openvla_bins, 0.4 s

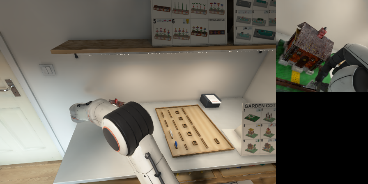R -160 198 870, 24 73 64, 60 -63 49, 0, tips 24 71 172, 31 88 176, 8 52 102, -13 47 96, -28 49 86. Base. Camera 704, 0 -84 -54

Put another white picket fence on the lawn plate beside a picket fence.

128 130 131 129 128 125 0 128 128 128 128 128 128 128 128 128 128 128 128 128 128 128 128 128 128
